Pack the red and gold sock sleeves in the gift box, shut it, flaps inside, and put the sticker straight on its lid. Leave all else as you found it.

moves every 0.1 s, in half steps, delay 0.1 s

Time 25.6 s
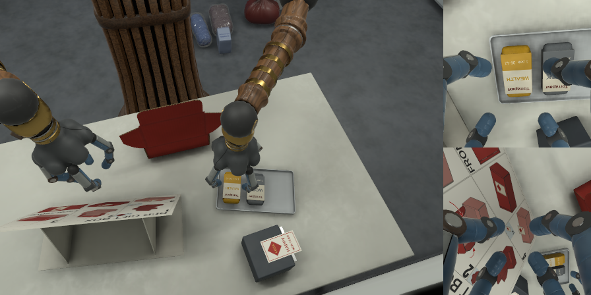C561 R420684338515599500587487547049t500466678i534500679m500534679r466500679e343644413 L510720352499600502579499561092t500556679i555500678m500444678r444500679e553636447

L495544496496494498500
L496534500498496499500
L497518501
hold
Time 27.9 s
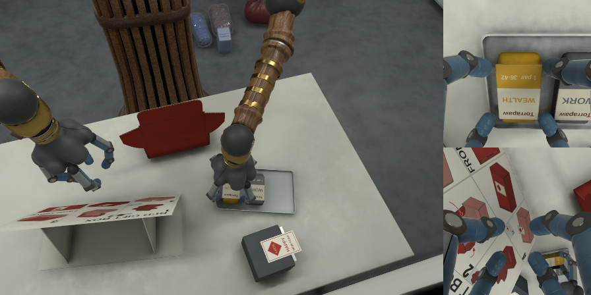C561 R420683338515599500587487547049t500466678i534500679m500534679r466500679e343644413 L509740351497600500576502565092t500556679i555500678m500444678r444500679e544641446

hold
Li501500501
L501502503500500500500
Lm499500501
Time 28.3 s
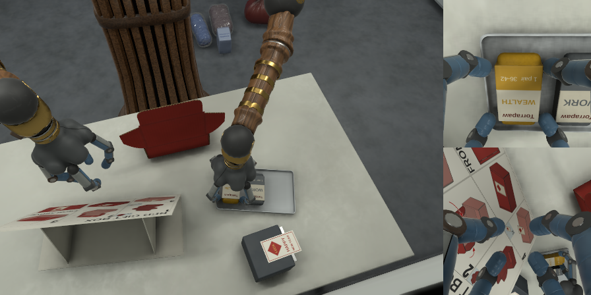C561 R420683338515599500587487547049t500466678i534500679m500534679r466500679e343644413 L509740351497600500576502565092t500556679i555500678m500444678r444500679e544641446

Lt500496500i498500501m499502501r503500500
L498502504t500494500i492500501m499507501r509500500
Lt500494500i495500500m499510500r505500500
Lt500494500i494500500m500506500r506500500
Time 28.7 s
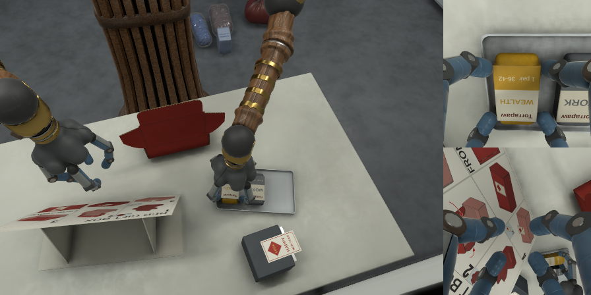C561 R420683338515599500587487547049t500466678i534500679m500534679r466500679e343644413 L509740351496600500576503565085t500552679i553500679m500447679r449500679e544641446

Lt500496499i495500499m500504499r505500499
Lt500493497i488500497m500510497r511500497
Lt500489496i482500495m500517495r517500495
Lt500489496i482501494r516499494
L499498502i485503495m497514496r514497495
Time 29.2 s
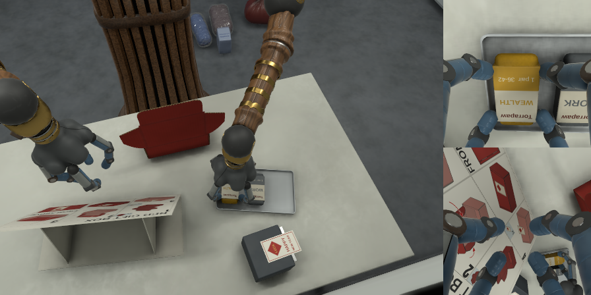C561 R420683338515599500587487547049t500466678i534500679m500534679r466500679e343644413 L509740351496600500576502565078t500548678i549498678m502451678r453502678e544641446

L499484502i488506496m494512496
L499470502i488507496r513496496
L501464503e513488495
L501466503
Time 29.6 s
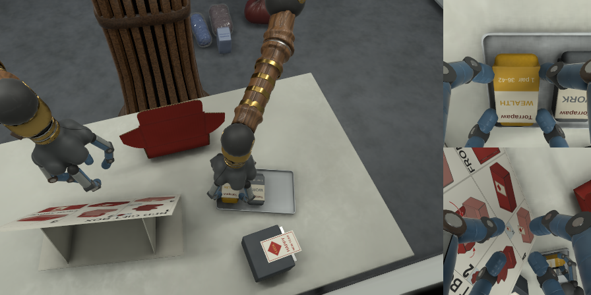C561 R420683338515599500587487547049t500466678i534500679m500534679r466500679e343644413 L509738351497600500576502565076t500548678i547497678m503453678r453502678e545641447

L501480503t500490497i488508496m493511497r513495496
hold
L499498502i488510496m492511497
hold
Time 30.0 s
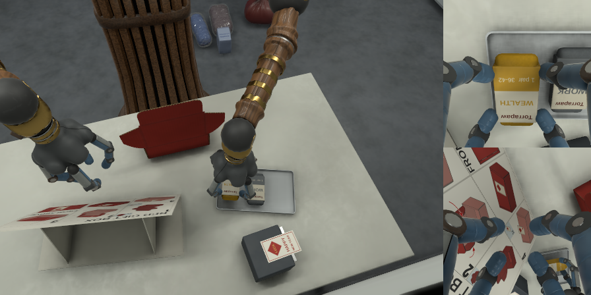C561 R420683338515599500587487547049t500466678i534500679m500534679r466500679e343644413 L509733351497600500576502565076t500548678i547497678m503453678r453502678e547640447

L498496504i488510496r514494495
L496488509
L494476515i488511496m491511496r514493495
L495460526500506500500
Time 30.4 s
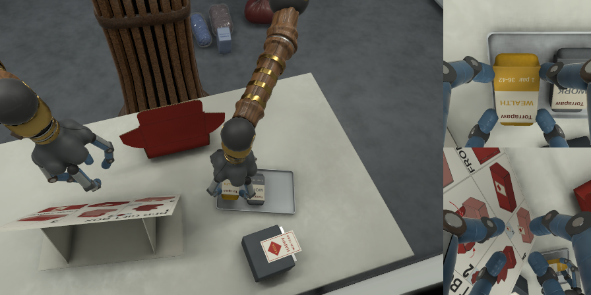C561 R420683338515599500587487547049t500466678i534500679m500534679r466500679e343644413 L509732351497600500576502565076t500548678i547498678m503453678r453502678e547640447

L501446538500512500500
L514436552500516500500e541490536
L531430564500520500500m489511497
L545432572502524501500
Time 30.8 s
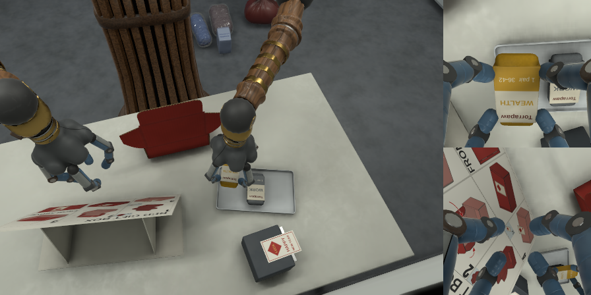C561 R420683338515599500587487547049t500466678i534500679m500534679r466500679e343644413 L510721359497600499580502559076t500548678i547498678m503453678r453501678e554640455

L548438578503526499500
L549444583503526499500r515492495
L547450586503526499500
L539456594503526499500e552468569
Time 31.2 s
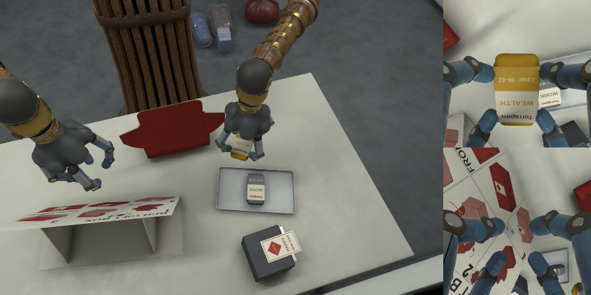C561 R420683338515599500587487547049t500466678i534500679m500534679r466500679e343644413 L520708376498600499590502543076t500548678i547498678m502453678r453501678e566636471

L526460599504528500500
L505464603504528500500m489511496r514491495
L484472605502528501500
L462480599502530501500
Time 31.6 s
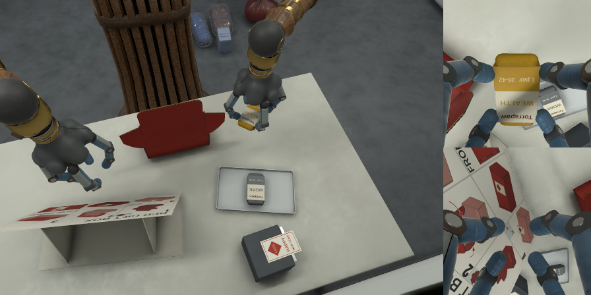C561 R420683338515599500587487547049t500466678i534500679m500534679r466500679e343644413 L525699397498600499597502524076t500548678i547498678m502453678r453501678e576630489

L443486593503530499500
L426494579503528499500
L413502562503528499500
L401508541503528499500e480522456
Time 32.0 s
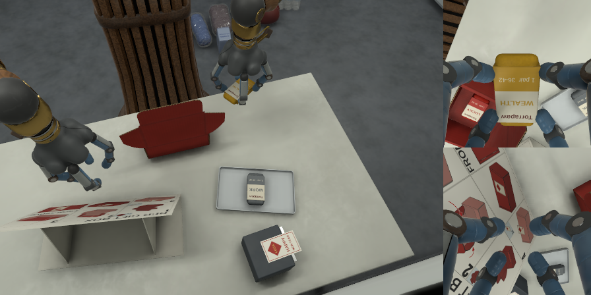C561 R420683338515599500587487547049t500466678i534500679m500534679r466500679e343644413 L516696415499600499600501505076t500548678i547498678m502453678r453501678e580626498

L394512523502528501500e467534437
L392518502502528501500e456540421
L392522487502526501500e445544412
L394524477500526500500e439542411
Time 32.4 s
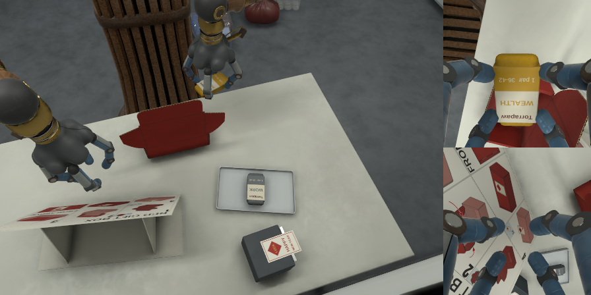C561 R420683338515599500587487547049t500466678i534500679m500534679r466500679e343644413 L492699421499600500598501480076t500548678i547498678m502453678r453501678e573632486

L400528469498526499500e432540417
L406534465500524500500
L413538464499522502500
L429542468497518501500
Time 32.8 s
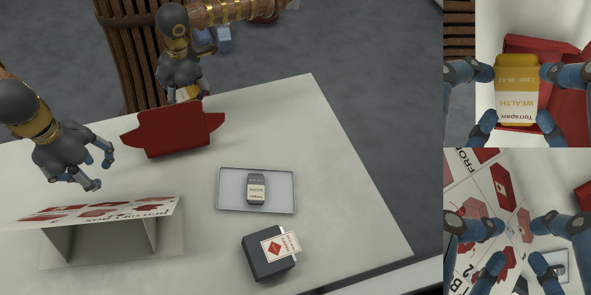C561 R420683338515599500587487547049t500466678i534500679m500534679r466500679e343644413 L469706415500600501592500462076t500548678i547498678m502453678r453501678e558641467

L449542473497514501500
L472536485497508501500
L490524493
L501512498497500503500
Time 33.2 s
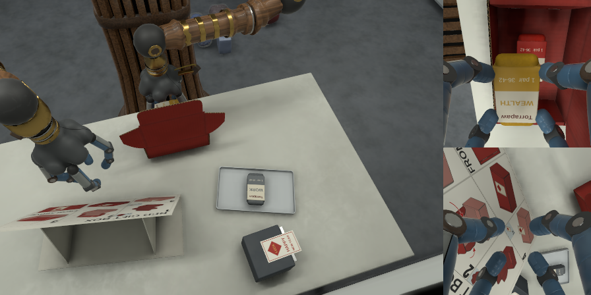C561 R420683338515599500587487547049t500466678i534500679m500534679r466500679e343644413 L457715409501600501588500452076t500548678i547498678m502453678r453501678e548645458

L502502501
hold
hold
L503506499e497504503
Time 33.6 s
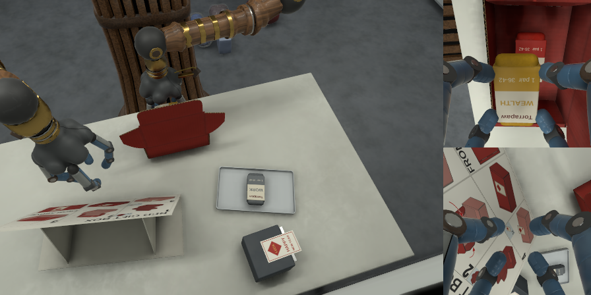C561 R420683338515599500587487547049t500466678i534500679m500534679r466500679e343644413 L457716409500600500588500452076t500548678i547498678m502453678r453501678e548645458

L506516496e497504503
L510532493500502500500e499502502
L513544490498504499500
L512550488
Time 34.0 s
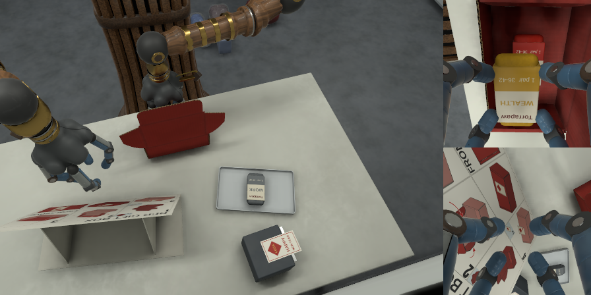C561 R420683338515599500587487547049t500466678i534500679m500534679r466500679e343644413 L458721407500600500587500451076t500548678i547498678m502453678r453501678e548645459

L509548484
L506540487
L503530493
L502522496
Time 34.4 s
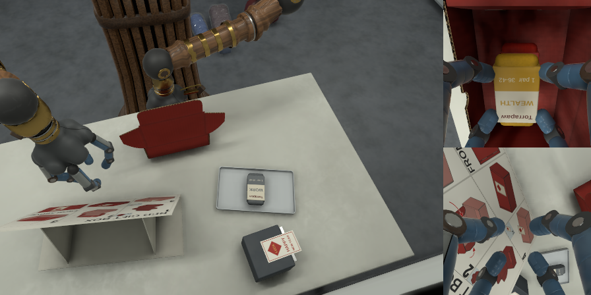C561 R420683338515599500587487547049t500466678i534500679m500534679r466500679e343644413 L460730404500600500587500450076t500548678i547498678m502453678r453501678e547646459

L501518498
hold
hold
L501500503
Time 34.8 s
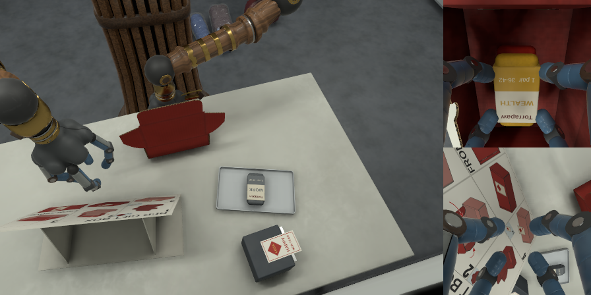C561 R420683338515599500587487547049t500466678i534500679m500534679r466500679e343644413 L460735403500600500587500450076t500548678i547498678m502453678r453501678e546646459

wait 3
Lt500495499i494504499m496506499r507496498
R499498502499498497500 L501498503t500499500i499500500m500501500r501500500
R499498502499494497500 L501496503t500501500i501500500m500499500r499500500
R499498502500494496500 L499496502t500502500i501501500m499498500r499499500
R499498502498492495500 L499490502t500502500i502502500m499498500r498499500
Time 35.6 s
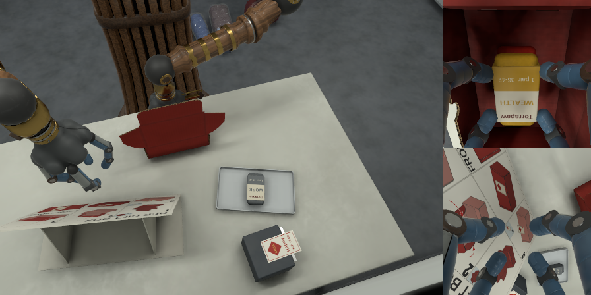C561 R420683338516599500586486549049t500466678i534500679m500534679r466500679e343644413 L460735403500600500587500450078t500549679i549496678m503451678r452503678e547646459

R498498504499490493500 L498482504t500503500i502502500m499497500r497499500
R498498504499488493500 L498472510t500505500i506503500m498495500r493498500
R499500502499488493500 L498460514t500505500i506503500m497495500e505498504
R501500503498490495500 L496444520t500502500i504502500
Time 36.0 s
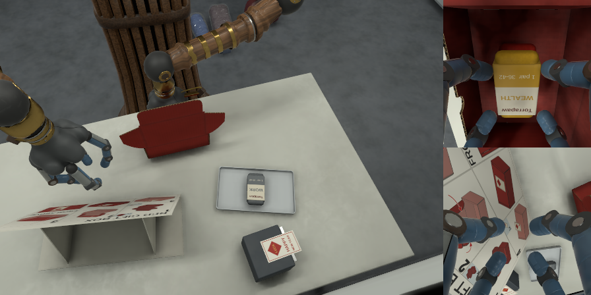C561 R420683338521598500582482555049t500466678i534500679m500534679r466500679e341644414 L460732404500600499587500450086t500554679i552498678m502448678r448501678e548646459

R501498503498494495500 L495430526
R500498504500496496500 L499416528501502503500
R498498504501496498500 L504404526499502506500e526484505
L515398520499502506500e533482510
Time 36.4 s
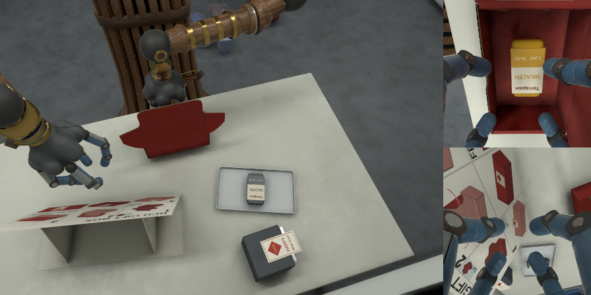C561 R420683338525597501578479560049t500466678i534500679m500534679r466500679e340645416 L459716409499600499586500450092t500556679i556500678m500444678r444500678e551644460

L527400512500502509500e536478512
L540404504500502509500e544472515
L549408498500502509500e545468516
L559414489500502509500e548466519
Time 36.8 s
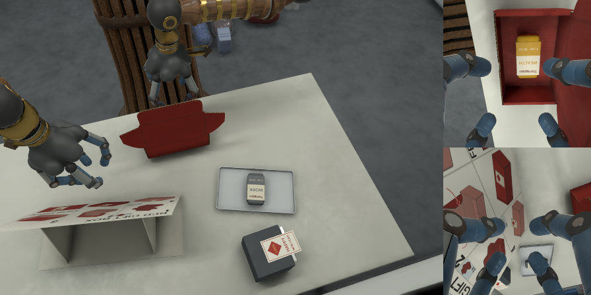C561 R420683338525597501577479560049t500466678i534500679m500534679r466500679e340644415 L464694411492600498586505449092t500556679i556500678m500444678r444500678e560639463

L566420479498502510500e549464522
L571428468498502510500e547462523
L574440456500502511500e541464520
L574456441500502511500e533466515
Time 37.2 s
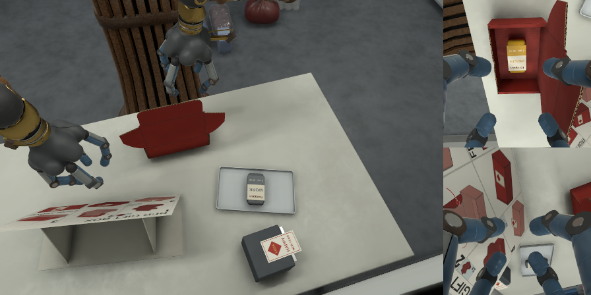C561 R420683338525597501577479560049t500466678i534500679m500534679r466500679e340645415 L476678408486599496584510447092t500556679i556500678m500444678r444500678e571631469

L573472430498502510500e525472507
L568490421498502510500
R499500502 L561502418498502510500
L556510413496502509500
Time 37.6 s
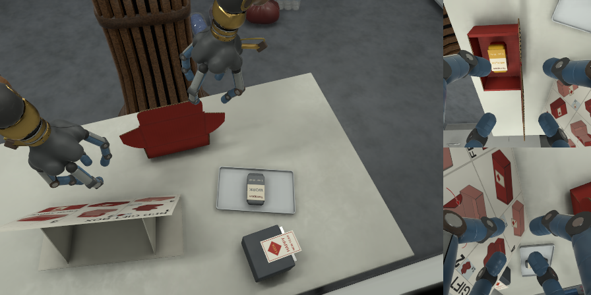C561 R420683338525597501577479560049t500466678i534500679m500534679r466500679e340645415 L494670391477597496582517445092t500556679i556500678m500444678r444500678e577625471

L554514412495502511500
L550518413495500511500
L548522412496500509500
L542530411497500507500
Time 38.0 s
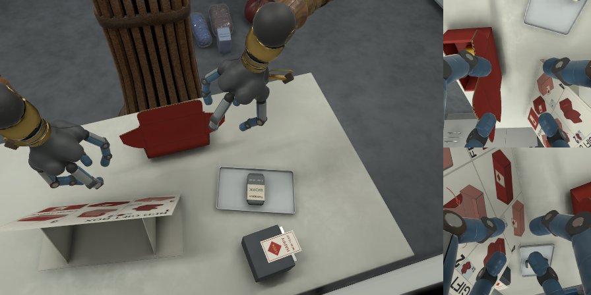C561 R420683338525597501577479560049t500466678i534500679m500534679r466500679e340645415 L506673372468595495579524444092t500556679i556500678m500444678r444500678e577622466

L537538411494500508500
L531544415494500508500
L524546421495500507500
L518540436496500505500e478492451
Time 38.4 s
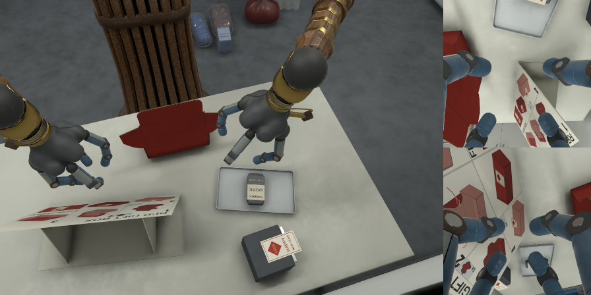C561 R420683338525597501577479560049t500466678i534500679m500534679r466500679e340645415 L515681352461592494577529442092t500556679i556500678m500444678r444500678e573621456

L512532453
L509526465
L503522473496500500500
L501512487
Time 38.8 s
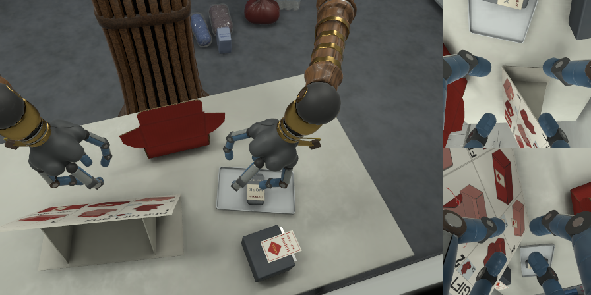C561 R420683338525597501577479560049t500466678i534500679m500534679r466500679e340645416 L518689339458591494575530442092t500556679i556500678m500444678r444500678e569620447

L499502497
L499498502
hold
hold
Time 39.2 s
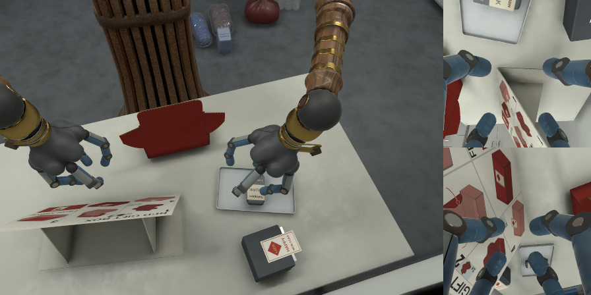C561 R420683338525597501577479560049t500466678i534500679m500534679r466500679e340645416 L519691337458590492575530441092t500556679i556500678m500444678r444500678e568620446

hold
B497500500
B489500502
R498496504498500499500 B478500504
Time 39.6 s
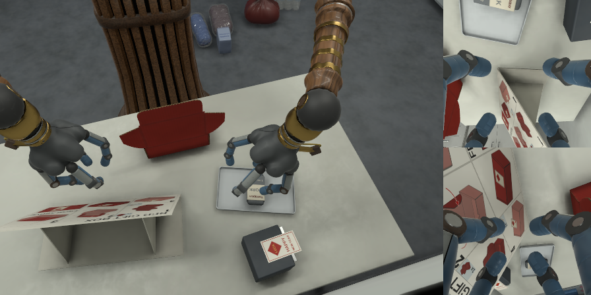C561 R420684338525597502577479560049t500466678i534500679m500534679r466500679e340645416 L519691337458591492575530441092t500556679i556500678m500444678r444500678e568620446

L498494510500500500500 B466500506
R497494512 L497492512 B455501507
B447501509
B441500510
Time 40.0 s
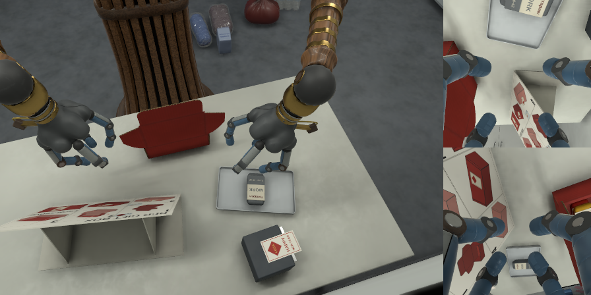C561 R421683355525597502576479562049t500466678i534500679m500534679r466500679e339645429 L519691356458591492576530443092t500556679i556500678m500444678r444500678e567620463

B438500510
B436500510
B437500510
B440500510
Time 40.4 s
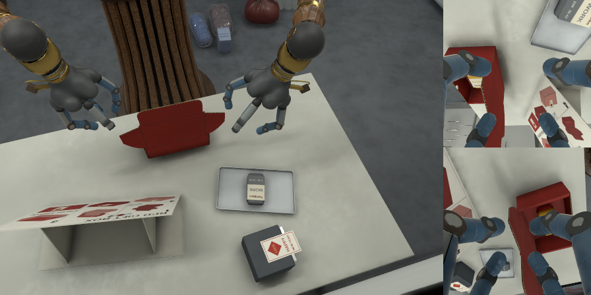C561 R421683378525597502574479564049t500466678i534500679m500534679r466500679e337645453 L519691383458591491578530445092t500556679i556500678m500444678r444500678e563620493

B446501509
B453501508
B462500507
B472500505
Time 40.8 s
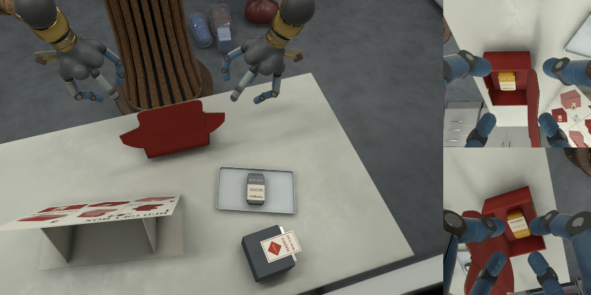C561 R420683405525597503572480566049t500466678i534500679m500534679r466500679e334645474 L518690412459591489580530447092t500556679i556500678m500444678r444500678e559620520

B484500502
hold
hold
hold
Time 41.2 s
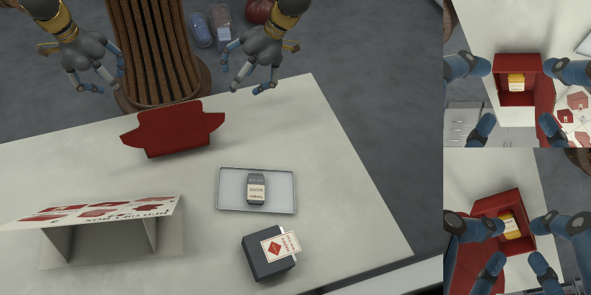C561 R419683410525597503572480567049t500466678i534500679m500534679r466500679e333644481 L517690418459591489580530448092t500556679i556500678m500444678r444500678e557620529

hold
hold
hold
hold
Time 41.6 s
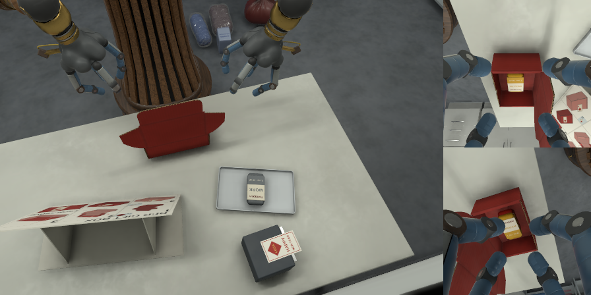C561 R420683410525597503572479567049t500466678i534500679m500534679r466500679e333645481 L517691418459591489580530448092t500556679i556500678m500444678r444500678e558620530

hold
hold
hold
R500500496 L496498498t500496500i496500500m500503500r504500500
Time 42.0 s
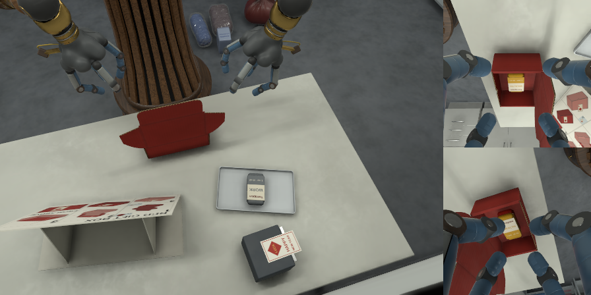C561 R419684410525597503572479567049t500466678i534500679m500534679r466500679e333645481 L517691418459591489580530448092t500556679i556500678m500444678r444500678e557620530

R499500487499498497500 L492496494t500490500i491500500m500509500r509500500
R502504470500494496500 L486496483t500488500i489500500m500511500r511500500
R504510451499488493500 L480498471t500488500i489500500m500511500r511500500
R506514433499482488500 L474500460t500488500i489500500m500511500r511500500
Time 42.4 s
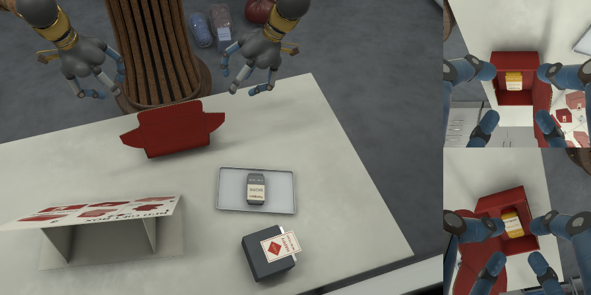C561 R420684405527596504569478569049t500466678i534500679m500534679r466500679e333643478 L515690415459590489580530448072t500545679i547500678m500453678r453500678e556620527

R509516421498478486500 L471500452t500495500i490500500m500510500r510500500
R510516415497476483500 L468498449t500496500i496500500m500504500r504500500
R510516419497478483500 L469496451i496500500m500504500r504500500
R507512431495482487500 L473496462498498499500t500497499i497500499m500503499r503500499
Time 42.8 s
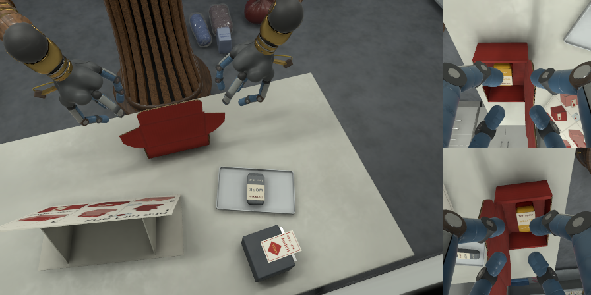C561 R423689387536593509553471580049t500466678i534500679m500534679r466500679e337635467 L509691403459591490580530448053t500536679i537500679m500463678r463500679e551617516

R506508446493486490500 L478496471t500499500i499500500m500501500r501500500
R505504465496492494500 L486496483t500497499i497500499m500502499r503500499
R502502481 L491498491t500494498i492500497m500508497r508500497
R500498491 L497498497t500499500i499500500m500500501r500499500
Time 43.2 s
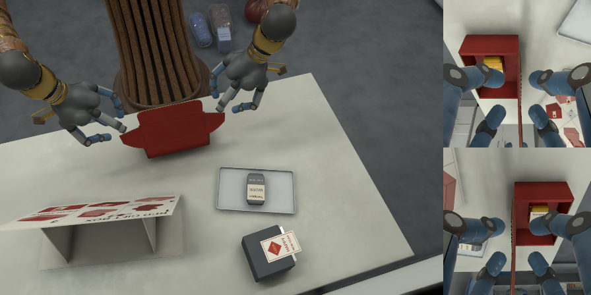C561 R425691376540591512544469585049t500466678i534500679m500534679r466500679e343627459 L506691397459591489580530448049t500534678i535500678m500465678r465500678e546615509

R500498500 Lt500503501i503500502m500498502r498500502
Lr496500502
L498498504i502500501
R499500502t500502500i498500500m500498500r502500500 L497500503t500498500i498500500m500502500r502500500
